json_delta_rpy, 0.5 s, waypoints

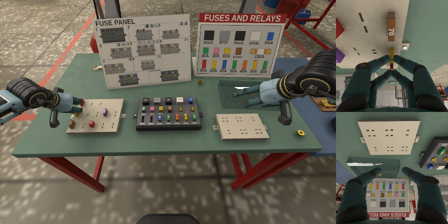R 474 -295 170, 50 1 -87, -2 100 0, 41, tips 18 -29 131, 19 29 131, -19 66 131, -19 -66 131. L 541 390 53, 50 1 -87, -1 100 0, 3, tips 19 9 130, 19 -10 130, -19 -5 131, -19 5 130. Base. Head 0 52. Camera 128 0 542, 62 0 -78, 0 -100 0

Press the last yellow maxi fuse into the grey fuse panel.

{"right": {"position": {"x": -0.1, "y": 0.0, "z": 0.1}, "rotation": {"roll": 0.1, "pitch": 0.0, "yaw": 0.0}, "thumb": {"thumb_x": 0.0, "thumb_y": -0.8, "thumb_z": 0.1}, "index": {"index_x": 0.0, "index_y": -0.2, "index_z": -0.1}, "middle": {"middle_x": 0.0, "middle_y": 0.2, "middle_z": 0.1}, "ring": {"ring_x": 0.0, "ring_y": 0.3, "ring_z": 0.1}}, "left": {"position": {"x": -2.1, "y": -18.1, "z": 50.8}, "grip": 0.00, "thumb": {"thumb_x": 0.0, "thumb_y": -26.4, "thumb_z": -16.6}, "index": {"index_x": 0.0, "index_y": 38.5, "index_z": -29.7}, "middle": {"middle_x": 0.0, "middle_y": 36.8, "middle_z": -32.0}, "ring": {"ring_x": 0.0, "ring_y": -35.8, "ring_z": -31.0}}, "base": {"forward": -0.1, "left": -0.1, "turn_left": 0.0}}
